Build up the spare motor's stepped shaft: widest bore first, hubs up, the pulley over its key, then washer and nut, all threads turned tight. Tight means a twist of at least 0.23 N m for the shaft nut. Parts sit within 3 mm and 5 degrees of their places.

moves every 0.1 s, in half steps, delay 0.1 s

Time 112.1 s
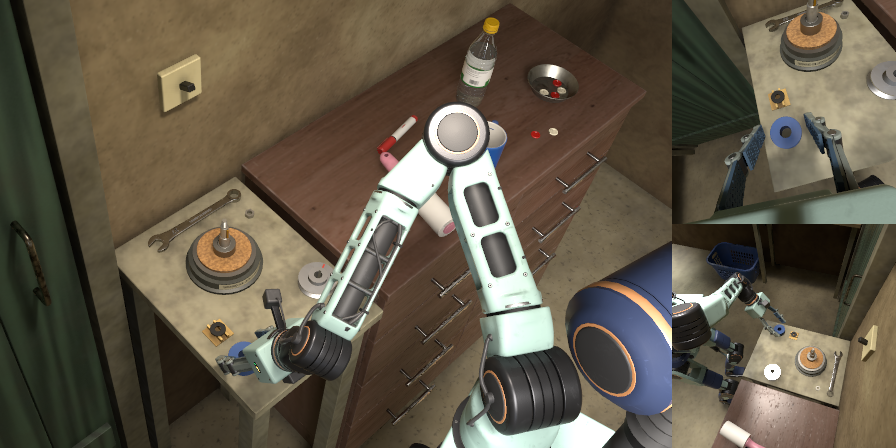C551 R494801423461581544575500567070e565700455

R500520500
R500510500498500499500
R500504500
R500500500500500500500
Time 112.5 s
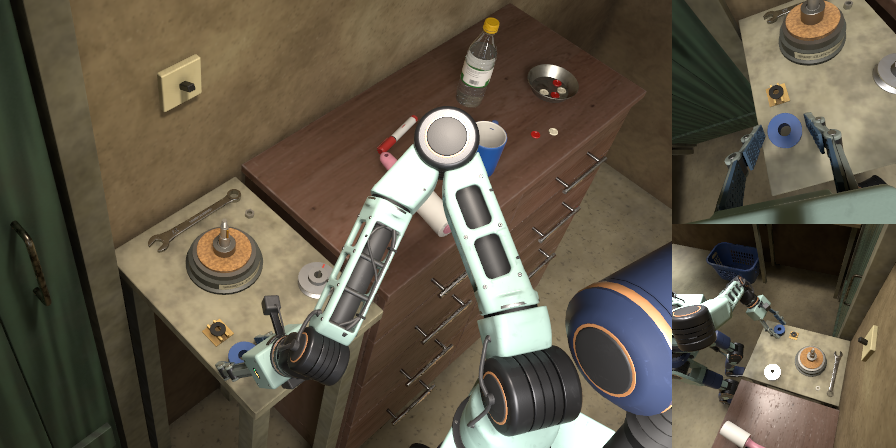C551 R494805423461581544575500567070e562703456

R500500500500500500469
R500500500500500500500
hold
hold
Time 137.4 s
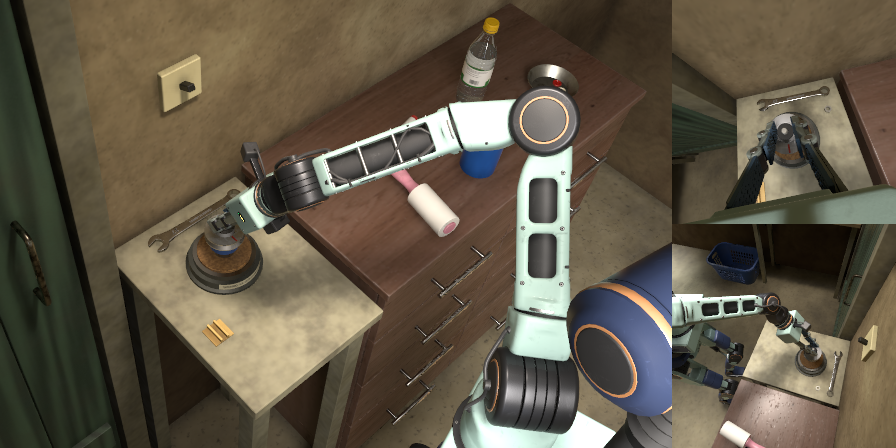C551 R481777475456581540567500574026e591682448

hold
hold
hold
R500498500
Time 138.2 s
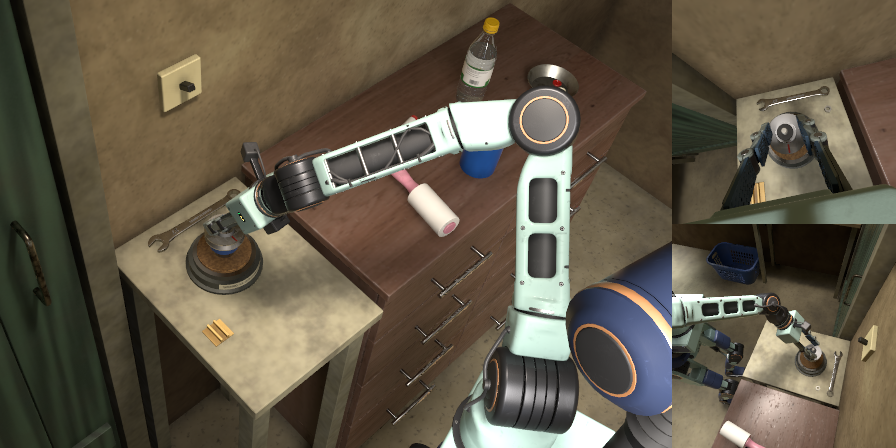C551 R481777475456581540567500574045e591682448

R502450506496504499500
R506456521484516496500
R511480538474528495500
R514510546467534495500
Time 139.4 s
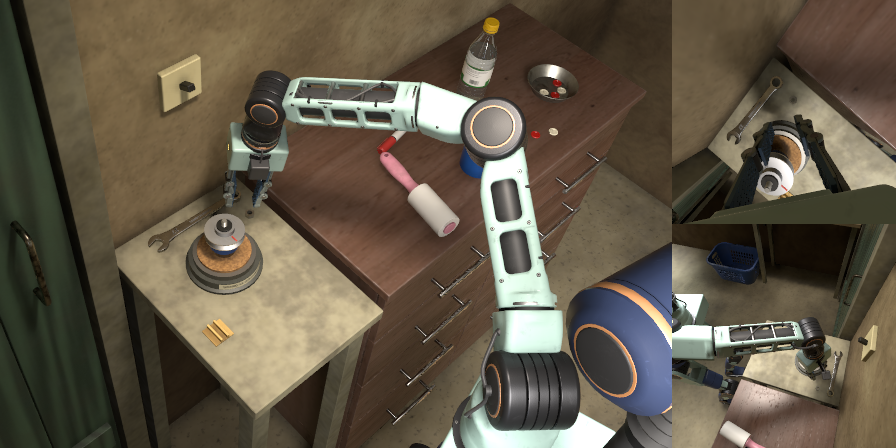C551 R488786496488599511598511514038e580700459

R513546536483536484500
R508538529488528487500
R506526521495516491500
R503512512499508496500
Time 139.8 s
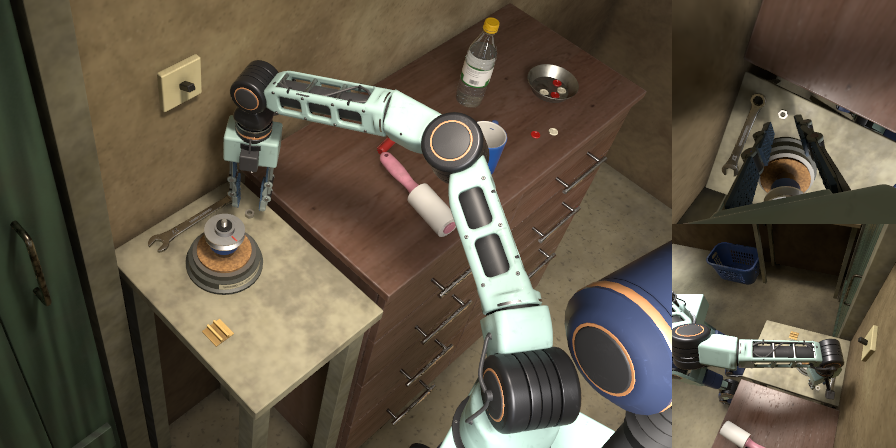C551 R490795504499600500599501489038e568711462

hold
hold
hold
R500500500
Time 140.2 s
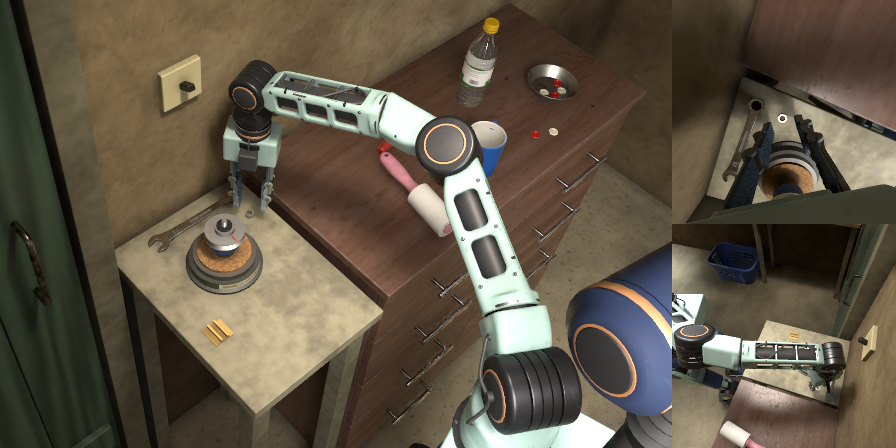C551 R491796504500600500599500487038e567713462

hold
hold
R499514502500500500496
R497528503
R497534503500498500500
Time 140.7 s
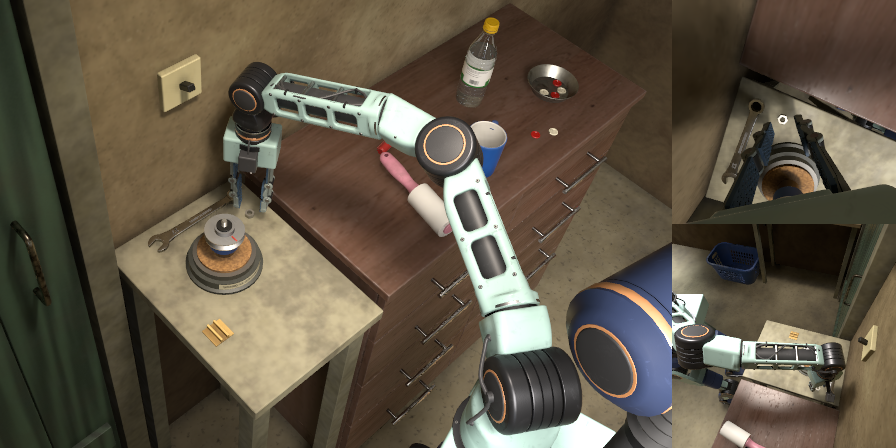C551 R491798505500600500599500487038e566714462

R498532501
R500526500
R500520500
R500512500
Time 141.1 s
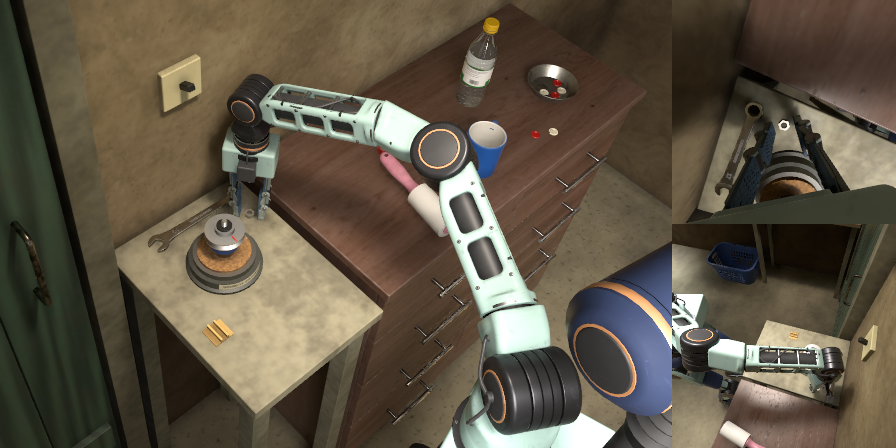C551 R490805505500600500599500488034e566718463

hold
hold
R500504500499500498490
R500504500499500498490
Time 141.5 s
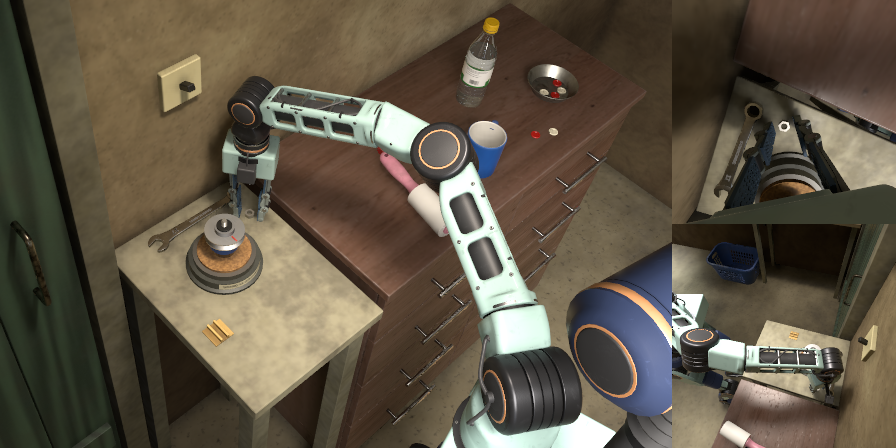C551 R490805505500600500599500488034e566718463

R500504500500500500473
hold
hold
hold
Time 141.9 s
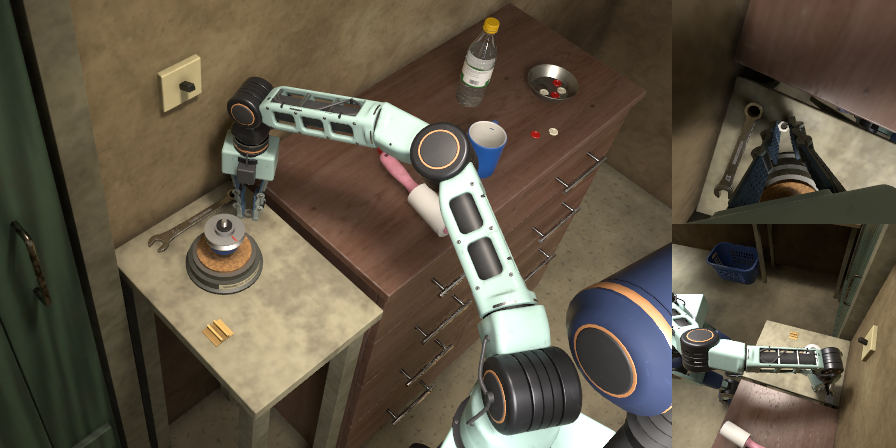C551 R490805505500600501599500488016e566718463

hold
hold
R500476492
R496446480500496500500
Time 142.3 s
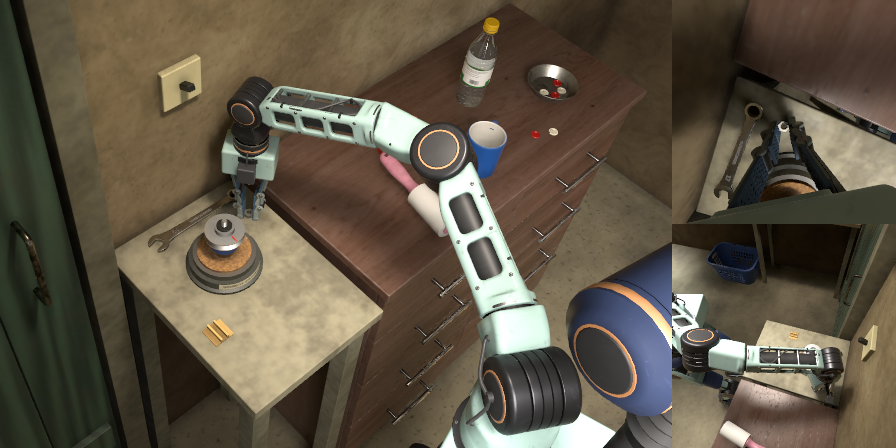C551 R490805505500600500599500488016e565718463

R492420471500486500500
R487410464500476500500
R486406458498470499500
R486404454498468499500
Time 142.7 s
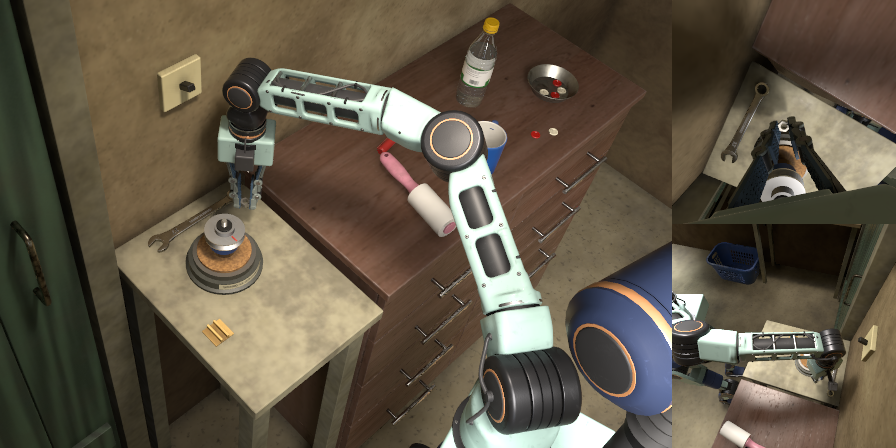C551 R488788498500600501600500501016e567709461

R486406452499470498500e499452475
R485406450500470500500e495452474
R483406449498470501500e492458473
R484418446498470499500
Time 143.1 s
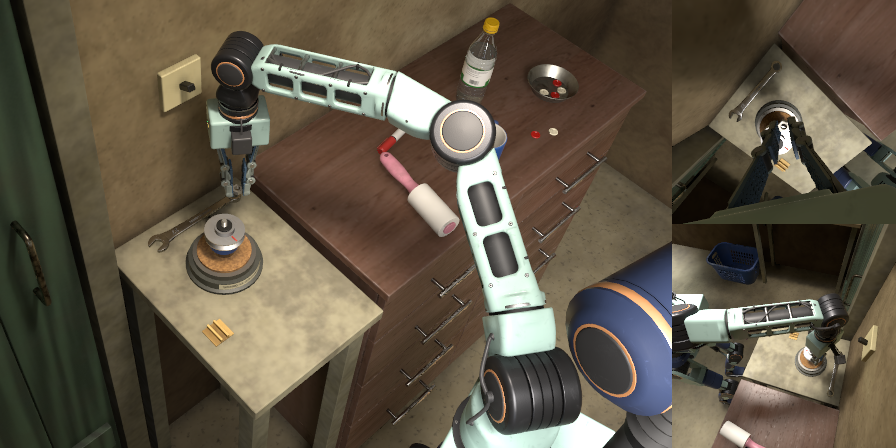C551 R485767487500600501597500524016e567699456

R484460444498470499500
R484506446500470500500
R487546464500472500500
R496564487498478501500
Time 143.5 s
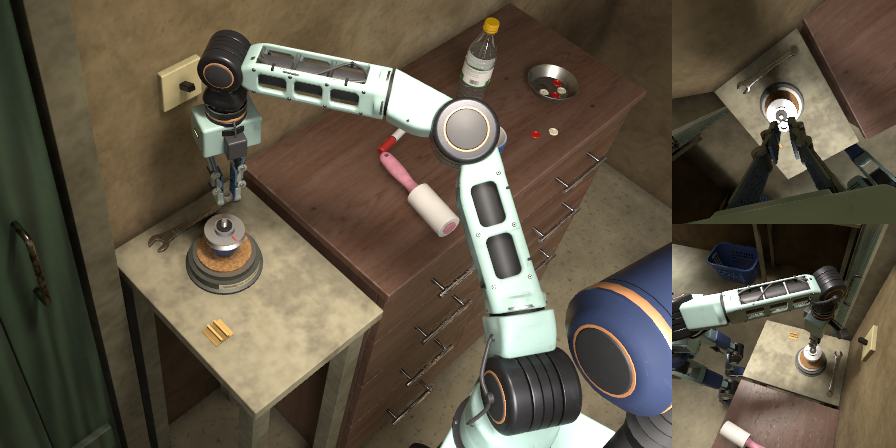C551 R481761476500600501589499546016e566694452

R499558498498486501500
R501536502501492502500
R499518498
R500506500500500500500
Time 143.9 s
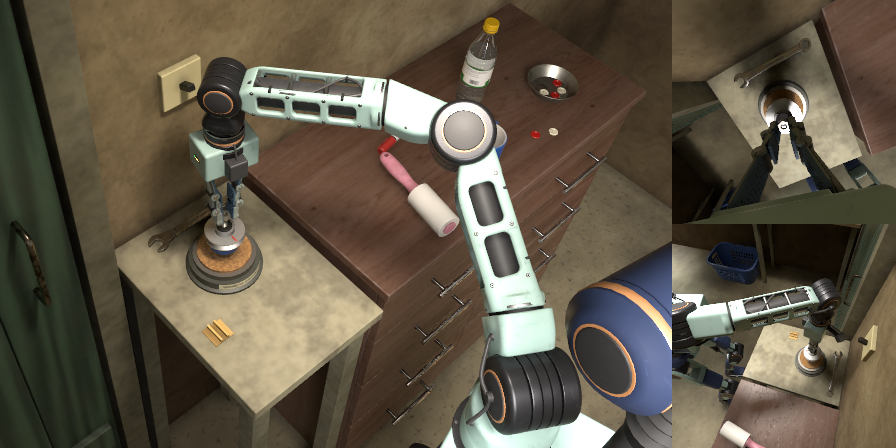C551 R481772475500600500584500554016e567698455

hold
hold
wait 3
R500502500
R501504502
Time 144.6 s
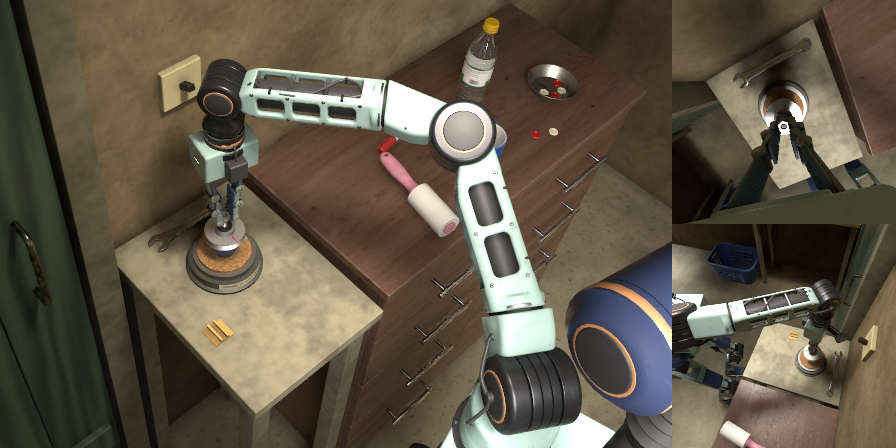C551 R481772475500600500584500554016e567698455

R499508504
R499510502
R500510500
R500510500
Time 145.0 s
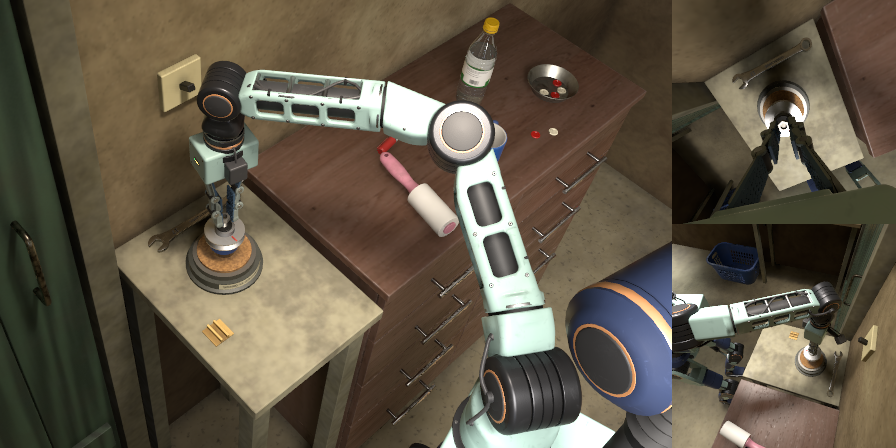C551 R481774475500600500584500554016e567699456

R500510500
hold
hold
hold
R501500502500546500500
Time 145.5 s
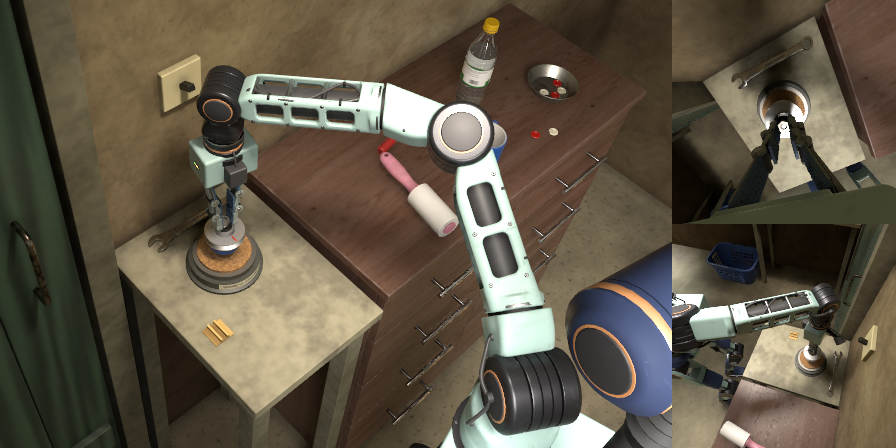C551 R481775475500600500584500554016e567700456

R501500502500592500500
R501500502500608500500
R501500502501610498500e492472479
R501500502501612498500
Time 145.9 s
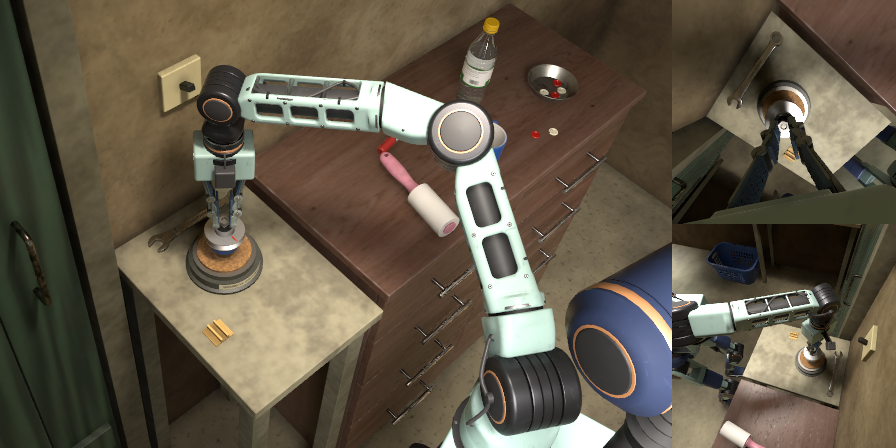C551 R481775475500600500600500503016e566697454

R502500501501610498500
R502500501501610498500
R502500501501610498500e487478479
R502500501499610498500
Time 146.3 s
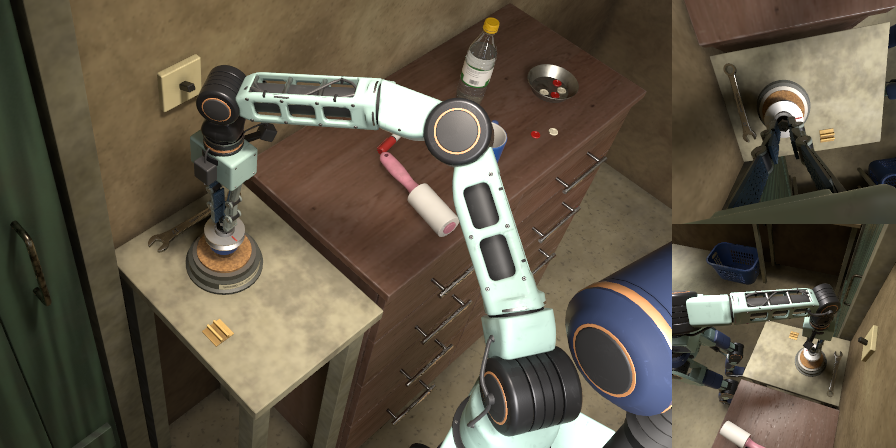C551 R481775475499600500569500428016e564692450

R502500501499612498500e493492492
R502500501501610496500e499504502
R502500501499610496500e499504502
R504500501499610498500e501502502
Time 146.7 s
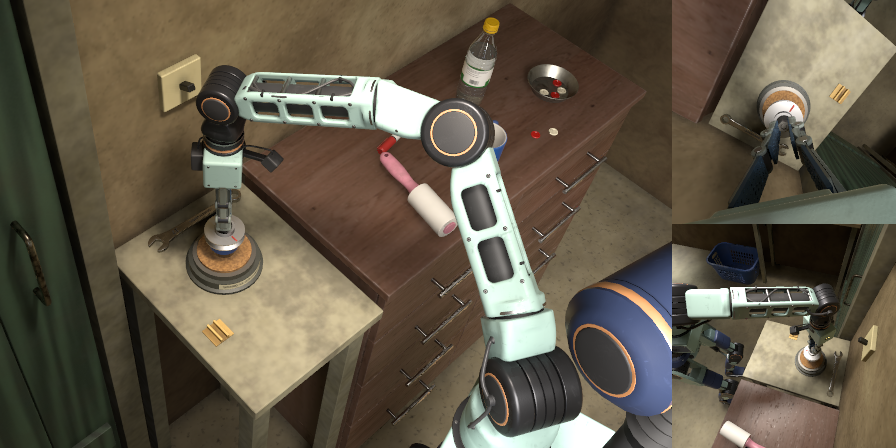C551 R481775475500600500494500400016e563690448

R504500501499610498500e501504504
R504500499499610498500e500502500
R504500499501612498500e498500499
R502500499499610498500
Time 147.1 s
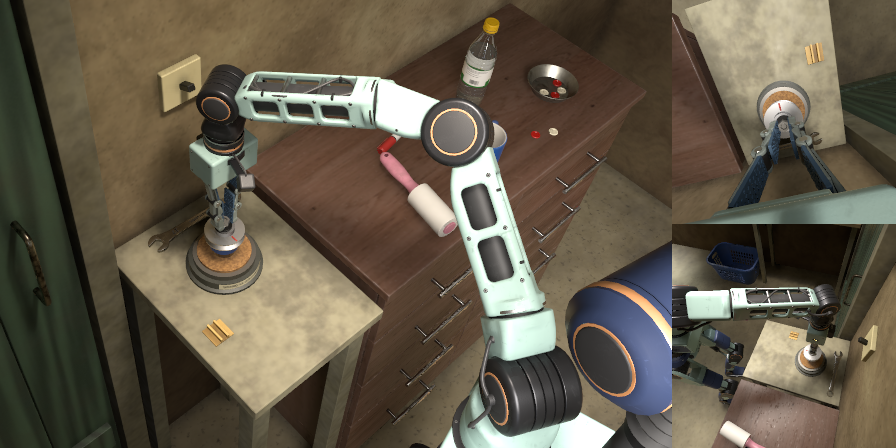C551 R481775475499600500422499437016e563690449

R502500499499610498500e498500501
R502500499501608498500e499504502
R502500499499608498500e499502502
R502500499499610498500e499502502
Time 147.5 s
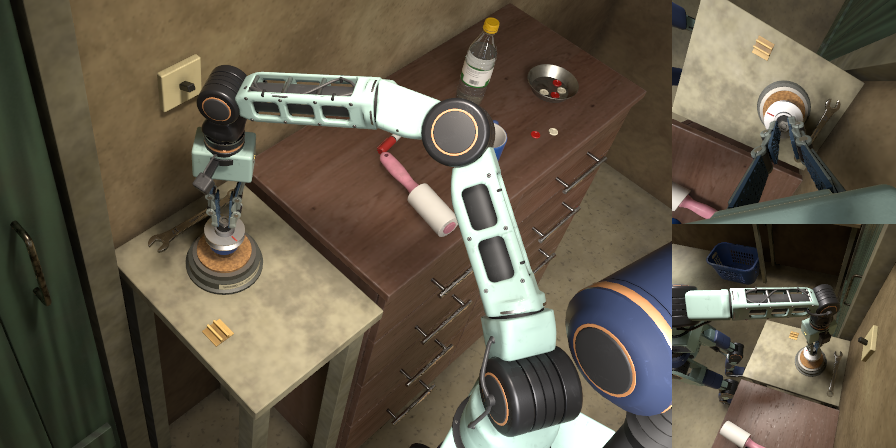C551 R481775475499600500401499515016e564690449

R502500499499612498500e496500499
R502500499499610498500e495500497
R500500500499602498500e495500497
R500500500499562498500
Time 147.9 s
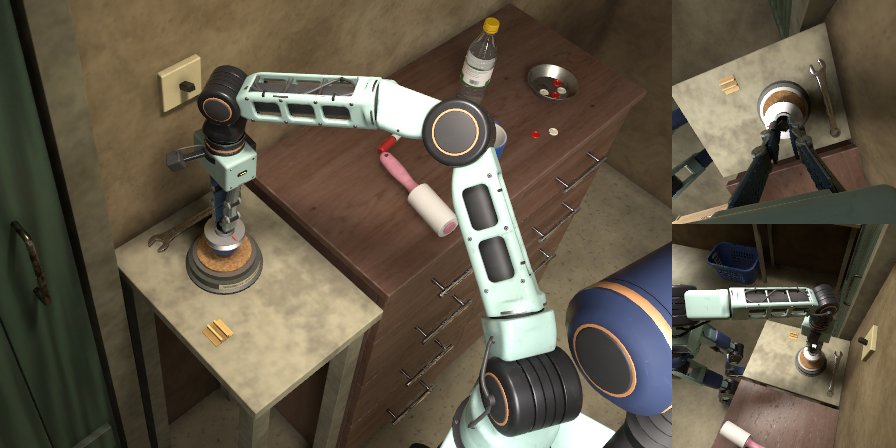C551 R481775475499600500445499583016e564690448

R500500500499522498500
hold
hold
R500500500500498500512
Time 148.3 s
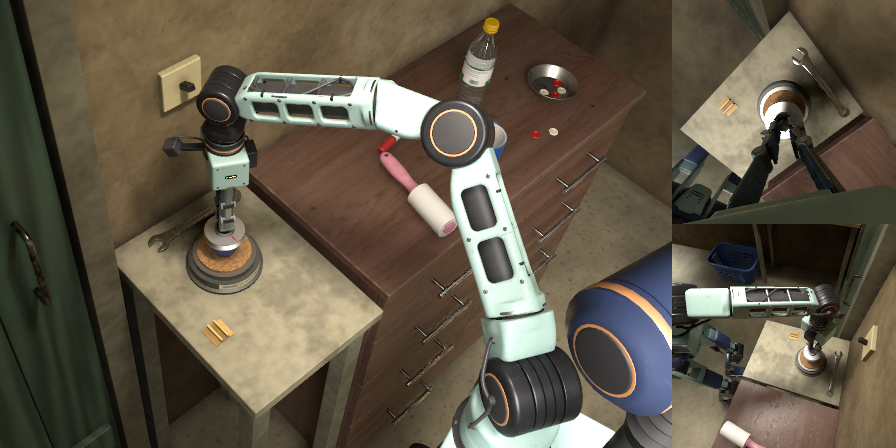C551 R481775475500600500470500595016e563689448

R500500500500490500500
R500500500500454500500
R500500500500416500500
R500500500498398501500
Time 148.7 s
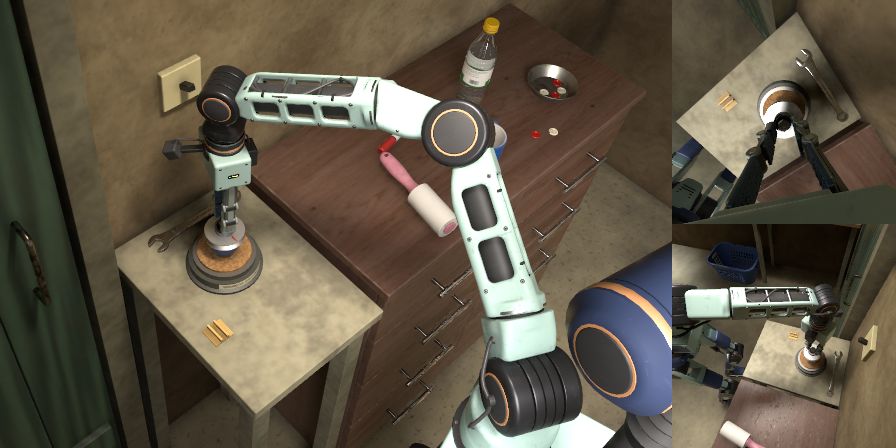C551 R481775475499600500455499589028e564690449

R500500500498394501500
R500500500500394500500
R500500500500394500500
R500500500498394501500
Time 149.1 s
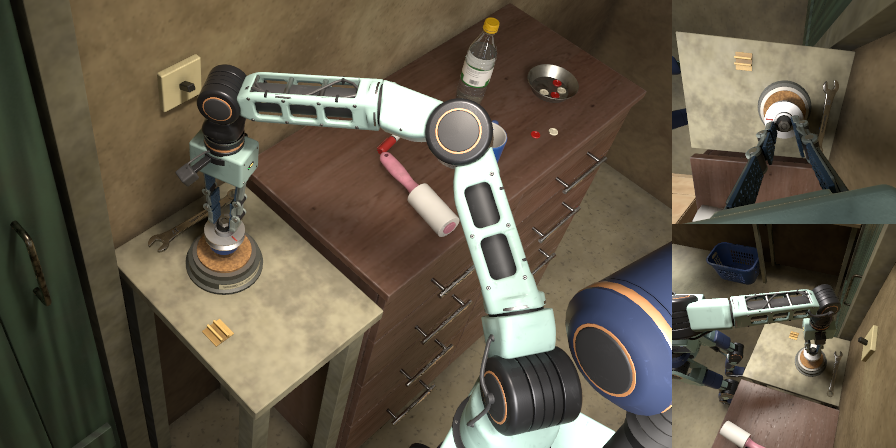C551 R481775475500600500405500532028e565695453

R500500500498394501500
R500500500501394502500
R500500500501394502500
R500500500500394500500
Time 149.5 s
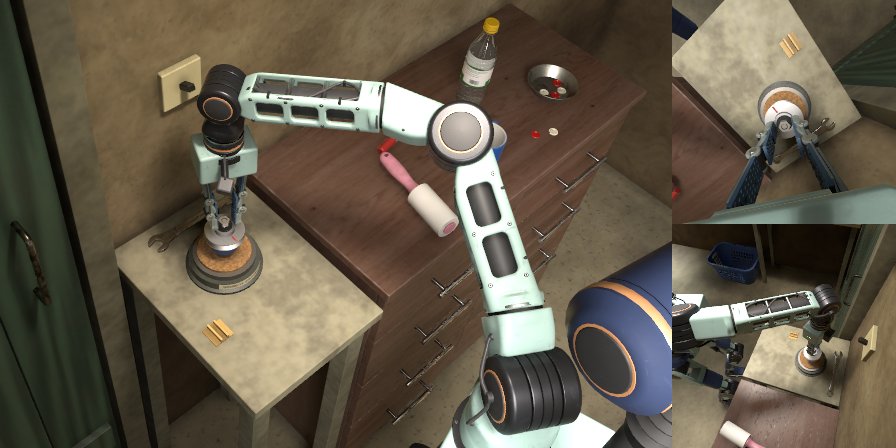C551 R481775475500600500411500454028e567700456

R500502500500394500500
R500500500500396500500
R500500500498396501500
R500500500498394501500
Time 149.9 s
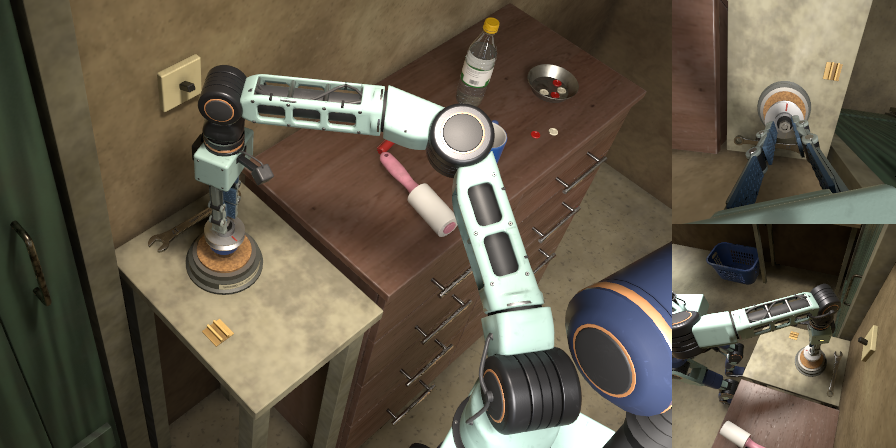C551 R481775475500600500472500404028e568704458

R500502500500394500500
R500500500501394502500
R499500498501394502500
R500500500500396500500
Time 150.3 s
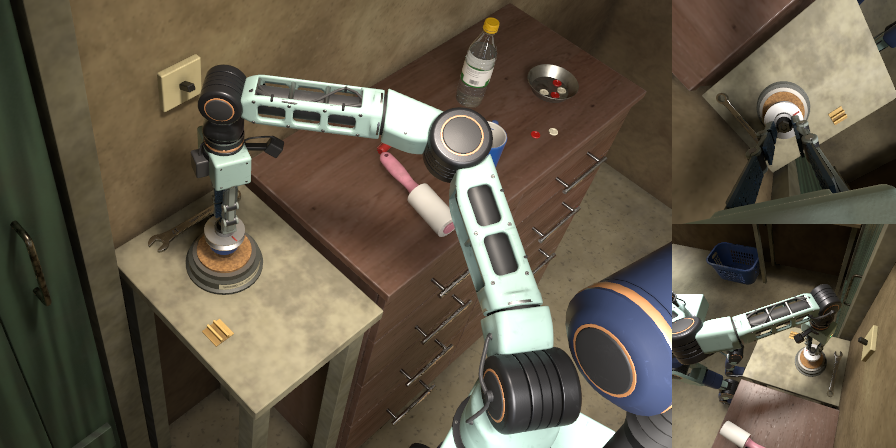C551 R481775475500600500550500413028e568708460

R500500500500394500500e499506502
R500500500500394500500
R500500500500394500500
R500500500498394501500e499496498
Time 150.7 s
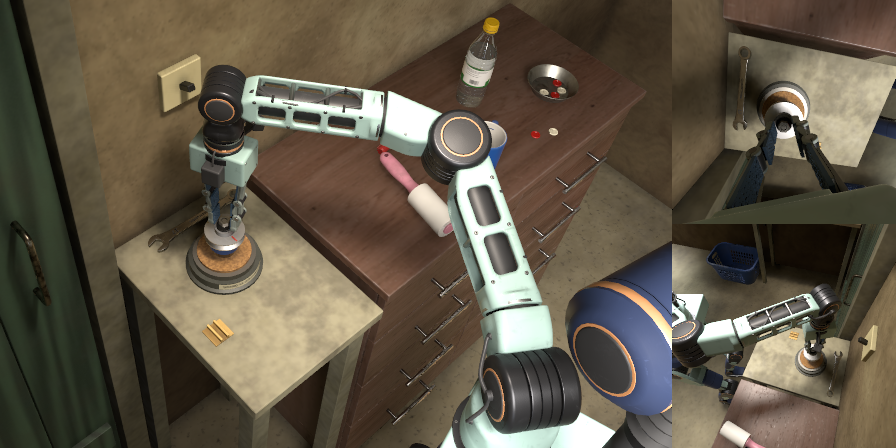C551 R481775475500600500597500475028e568710461

R500502500498396501500
R500500500501394502500
R500500500501400502479
R501500502500438500500
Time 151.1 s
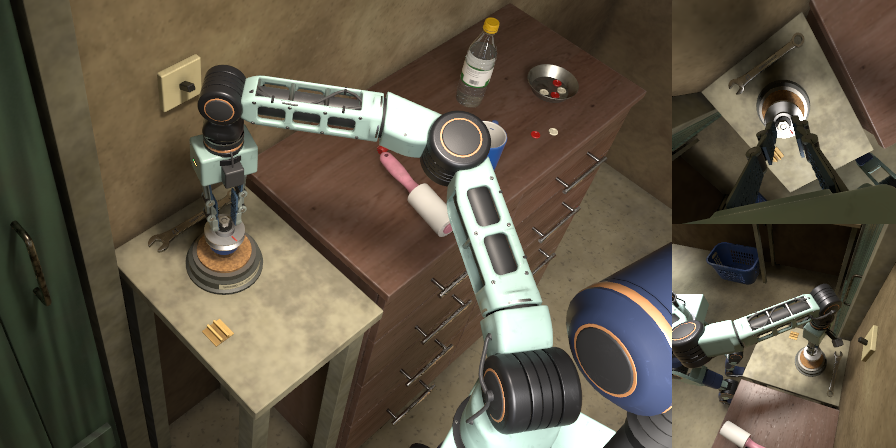C551 R481775475500600500585500552028e568711462

R500500500500486500500e501494498
R498500499500540500500e500468487
R501500502500584500500
R501500502502604499500
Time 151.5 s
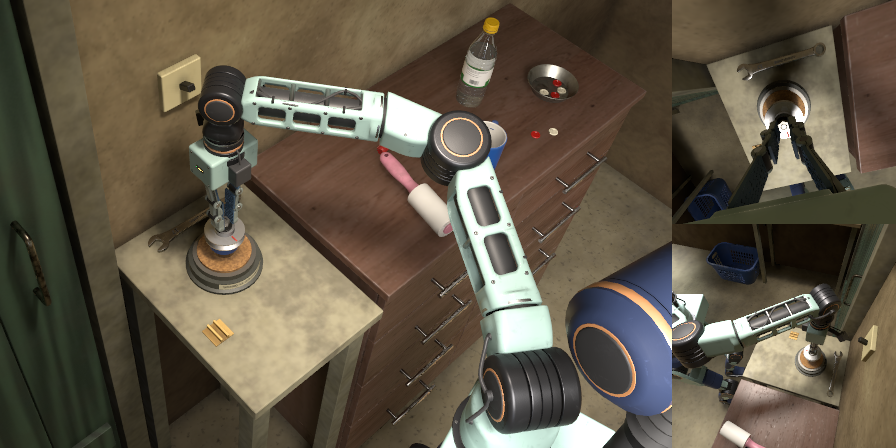C551 R481775475500600500577500564016e568709461

R501500502501606498500
R501500502499608498500
R502500501501608498500
R502500501501606498500
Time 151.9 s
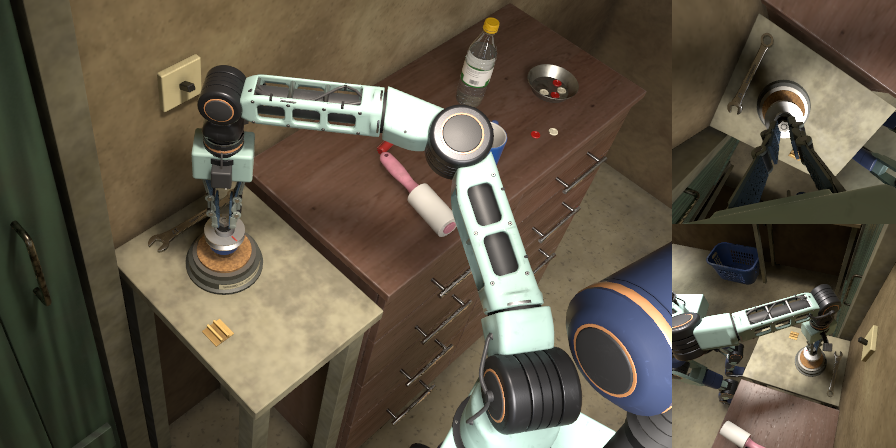C551 R481776475500600500600500490016e568704459

R502500501501608498500
R502500501501608498500
R502500501501606498500e493486490
R502500501499606496500
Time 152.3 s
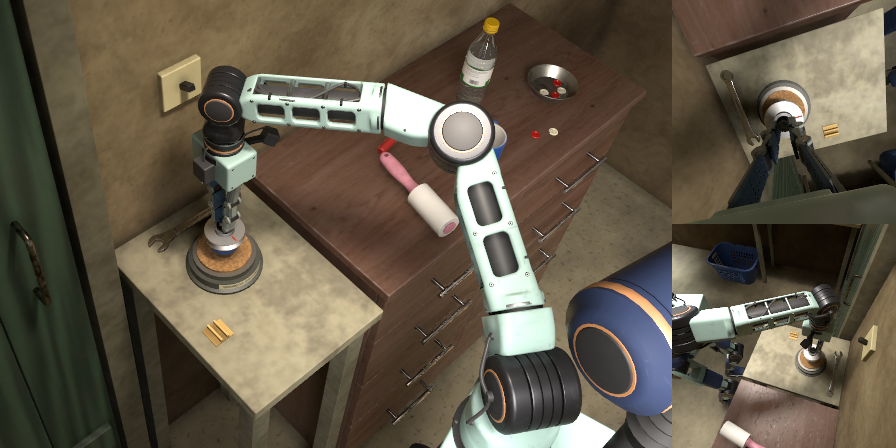C551 R481776475499600500561501421016e567700456

R502500501499606496500
R502500501501606498500
R502500501501606498500
R502500501499606498500
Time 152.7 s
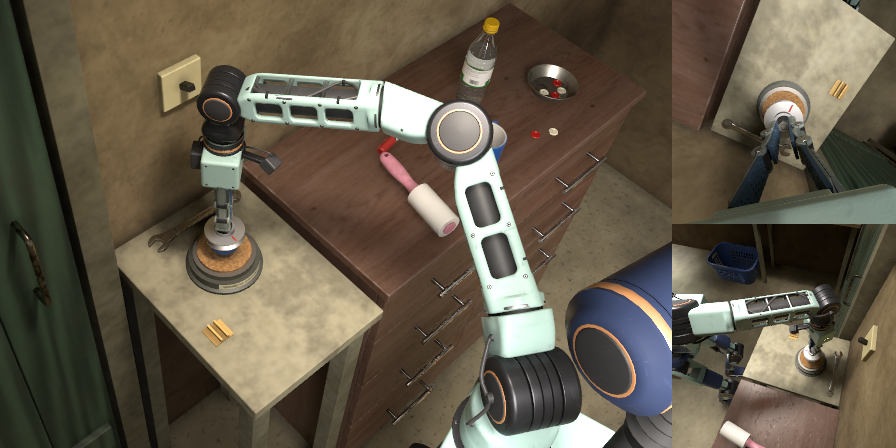C551 R481776475499600500486500401016e566696454

R502500499501606498500
R502500499501606498500
R502500499499608498500
R502500499499608498500
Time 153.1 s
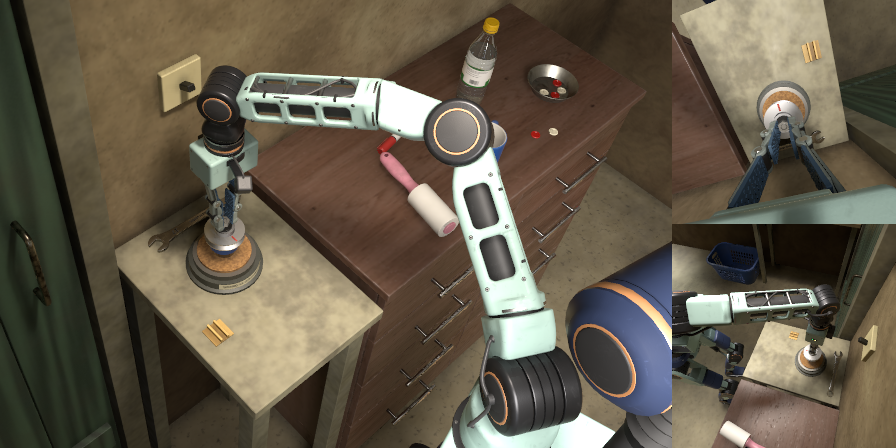C551 R481776475499600500419499441016e564692450

R502500499499606496500e494496495
R502500499499606496500e496502501
R502500499499606498500e498502501
R502500499501606498500e501504502
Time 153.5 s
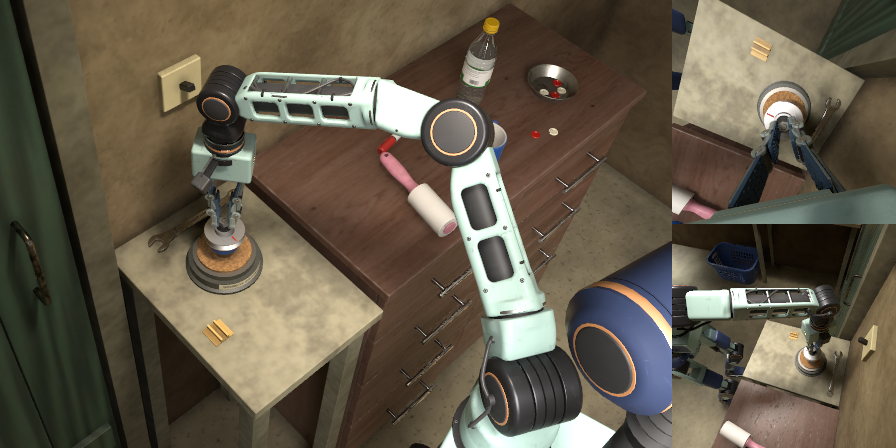C551 R481776475499600500402499518016e563690449

R502500499501606498500
R502500499499606498500e493490492
R500500500499598498500
R500500500499562498500
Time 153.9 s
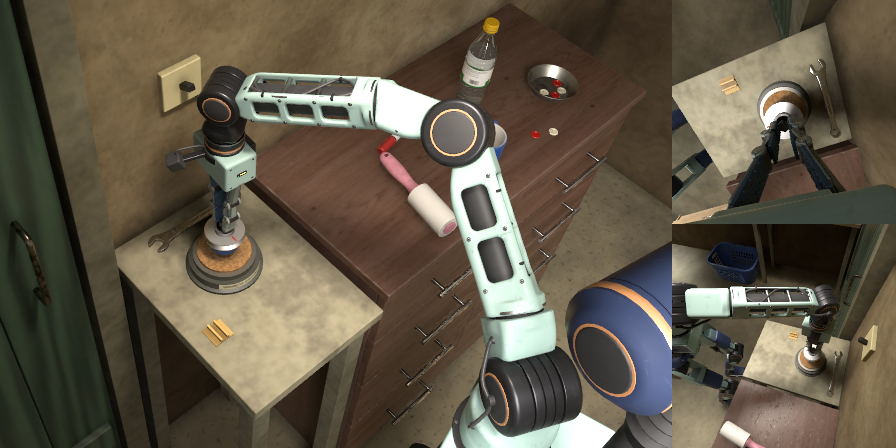C551 R481776475499600500445500583016e563689448

R500500500499522498500
hold
hold
R500500500500498500512
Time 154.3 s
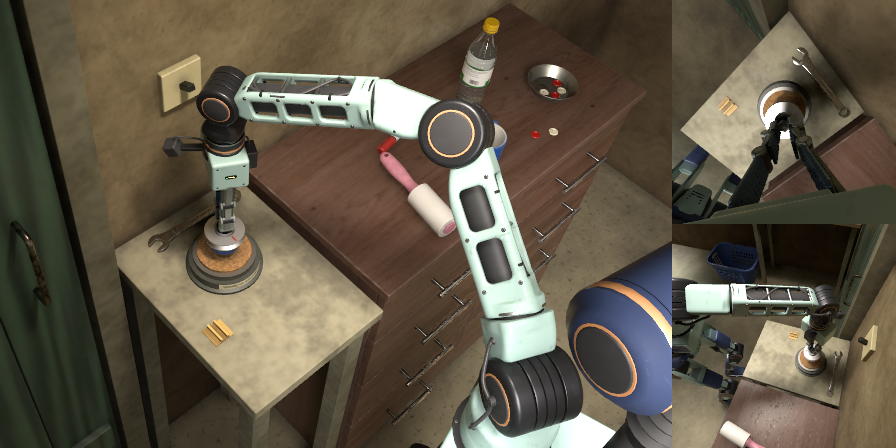C551 R481776475499600500470500595016e562688446

R500500500500490500500
R500500500500454500500
R500500500500414500500
R500500500500398500500
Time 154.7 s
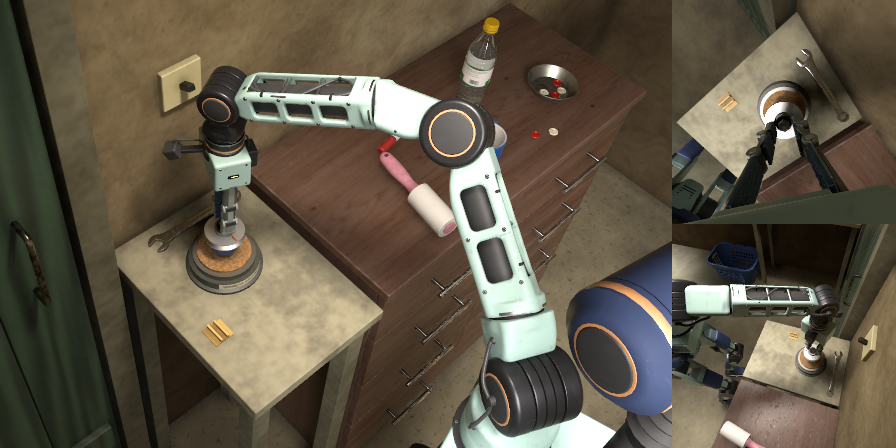C551 R481776475499600500456500590028e563689447

R500500500500396500500
R500500500500394500500
R500500500498394501500
R500500500498394501500
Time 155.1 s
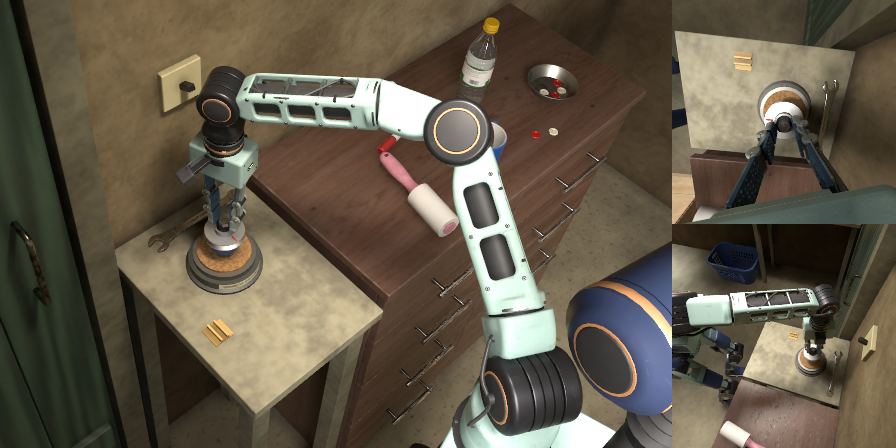C551 R481776475500600500405500532028e565693451

R501500502500394500500
R500500500500394500500
R500500500498394501500
R500502500498394501500
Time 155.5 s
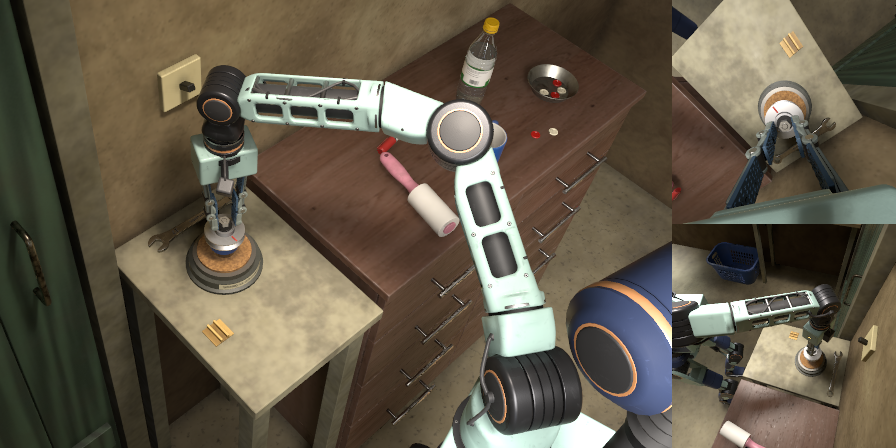C551 R481775475500600500411500454028e566698455

R500500500501394502500
R500500500501394502500
R500500500500396500500
R500502500500394500500
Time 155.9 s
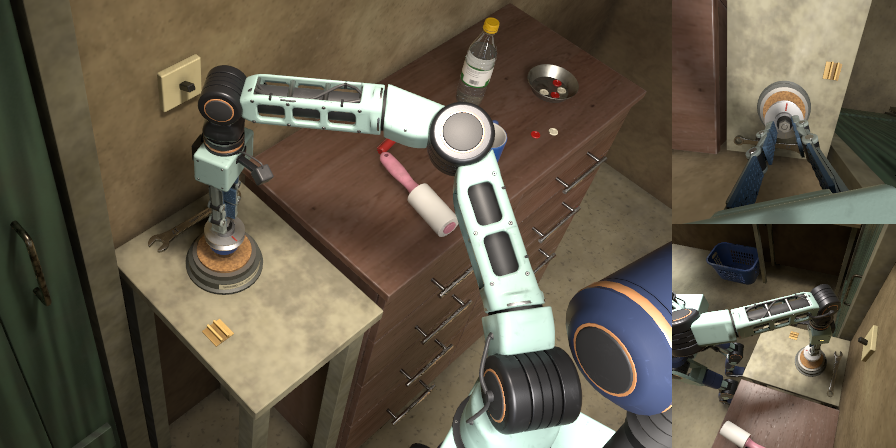C551 R481775475500600500471500404028e567703458

R500500500500394500500
R500500500498394501500
R500500500498394501500
R500502500500394500500
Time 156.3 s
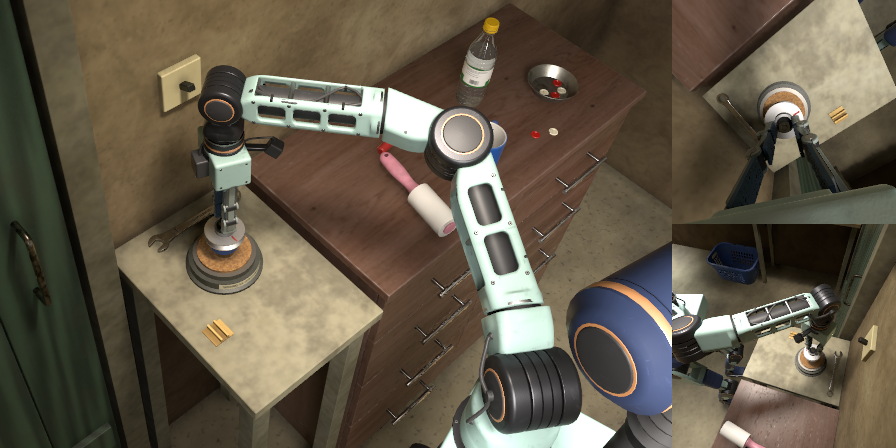C551 R481775475500600500549500413028e568707460

R500500500501394502500
R499500498501394502500e501508504
R500500500500394500500e499498498
R500500500500394500500
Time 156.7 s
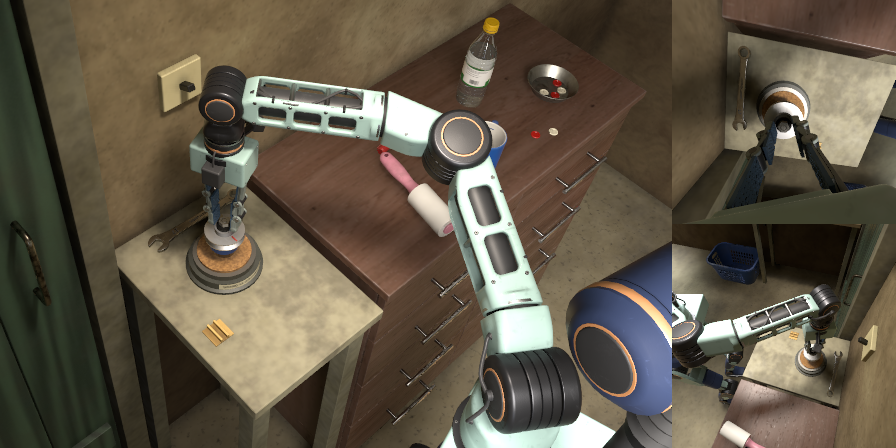C551 R481776475500600500597500475028e568710461

R500500500498394501500
R501500502498396501500e504498499
R500500500501400502479
R499500498501438502500
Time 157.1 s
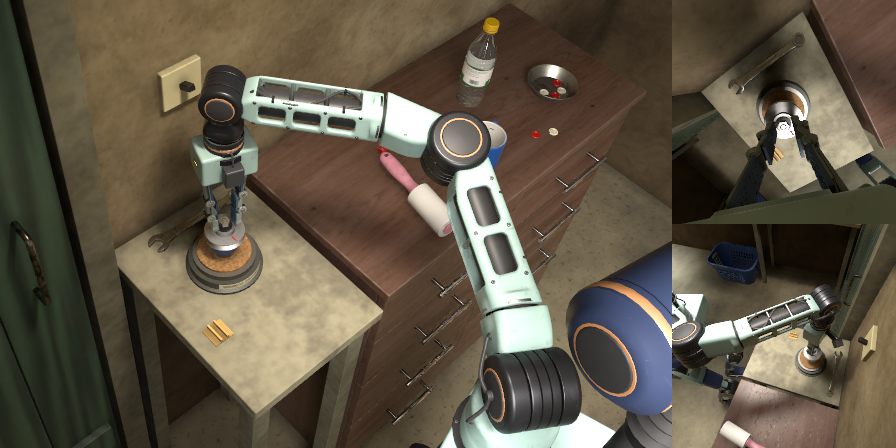C551 R481776475500600500585500552028e568711461

R500500500500484500500
R501500502500540500500
R501500502500586500500
R501500502501604498500
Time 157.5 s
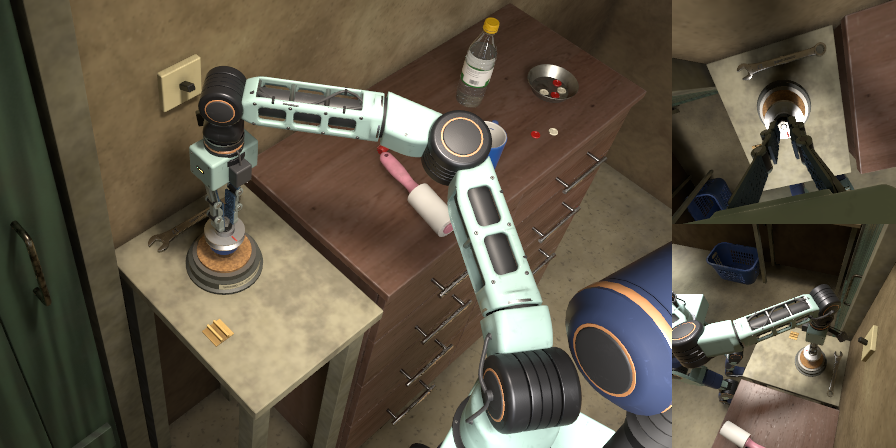C551 R481776475500600500577500564016e568710461

R501500502501608498500
R501500502501608498500
R501500502501608498500
R502500501501606498500
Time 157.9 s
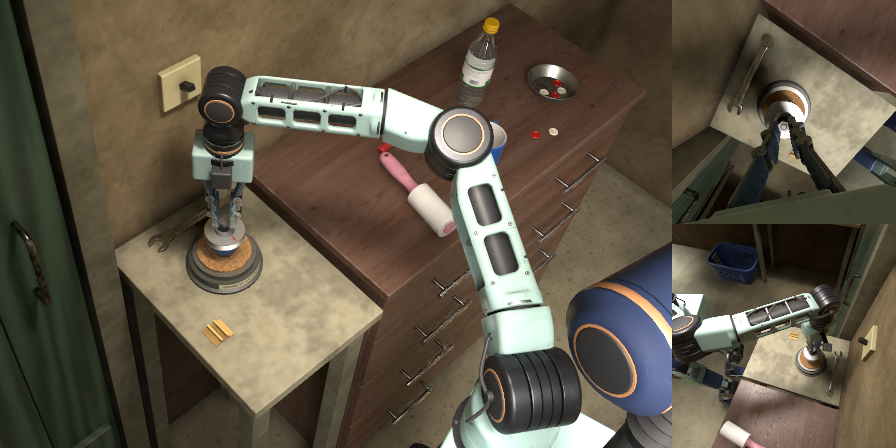C551 R481776475500600500600500490016e568706459

R502500501501606498500
R502500501501608498500
R502500501501606498500
R502500501499606498500
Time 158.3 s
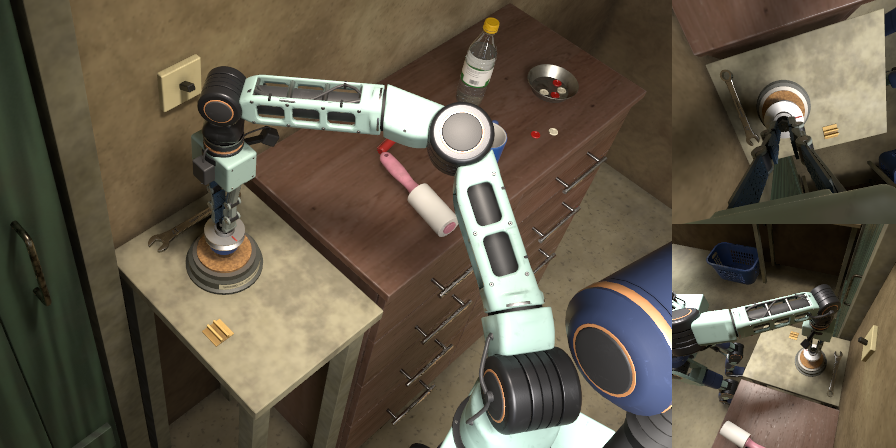C551 R481776475499600500562500421016e567701457

R502500501499606498500
R502500501501606496500
R502500501499608496500
R504500501499608498500
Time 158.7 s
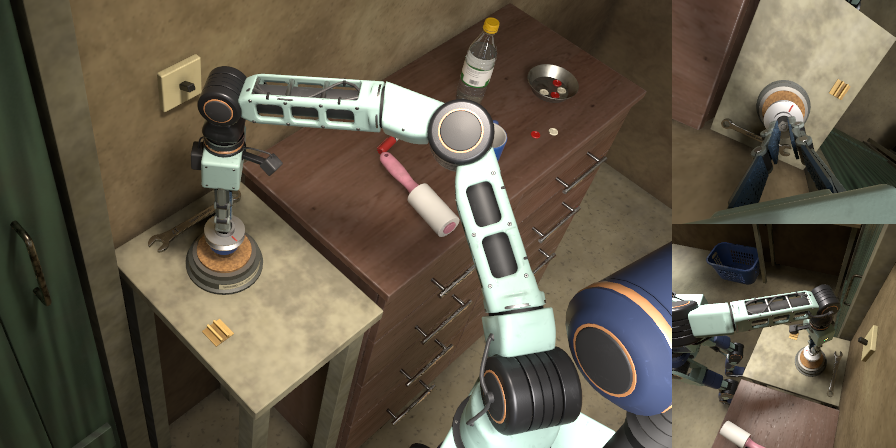C551 R481776475499600500486500401016e566697454

R504500499501608498500
R504500499501606498500
R502500499499606498500e487476477
R502500499499606496500e489486484
